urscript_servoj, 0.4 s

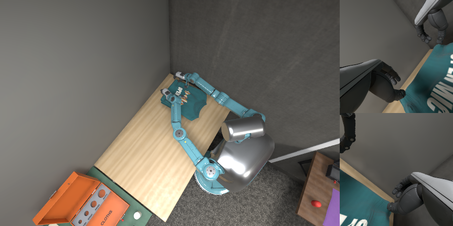R joints 80 7 -24 40 22 -46 4, 826 -199 117, 34 4 -94, 93 11 35, 25, tips 15 27 125, 21 67 125, 4 67 125. L joints 94 -4 -81 41 33 -48 56, 781 -11 118, 34 -4 -94, -93 9 -35, 25, tips 15 -27 124, 21 -67 125, 4 -67 125. Torso joints 200. Base. Camera 184 470 1385, 32 -28 -91, -69 -72 -2
servoj([1.4041, 0.1228, -0.4115, 0.6903, 0.3786, -0.8072, 0.0659]) # right
rq_move(188) # right
set_thumb([0.015, 0.027, 0.125]) # right
set_index([0.021, 0.067, 0.125]) # right
set_middle([0.004, 0.067, 0.125]) # right
servoj([1.6403, -0.0651, -1.4058, 0.7090, 0.5680, -0.8401, 0.9718]) # left
rq_move(188) # left
set_thumb([0.015, -0.027, 0.124]) # left
set_index([0.021, -0.067, 0.125]) # left
set_middle([0.004, -0.067, 0.125]) # left
set_torso([0.200])
set_base([0.000, 0.000, 0.0000])

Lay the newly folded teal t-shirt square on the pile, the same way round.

servoj([1.4685, 0.1301, -0.4100, 0.7061, 0.4063, -1.0079, 0.0595]) # right
set_index([0.021, 0.068, 0.125]) # right
servoj([1.7284, -0.0902, -1.4314, 0.6783, 0.7927, -0.9566, 0.8617]) # left
set_middle([0.004, -0.068, 0.126]) # left
set_torso([0.198])
set_base([0.000, 0.000, -0.0001])
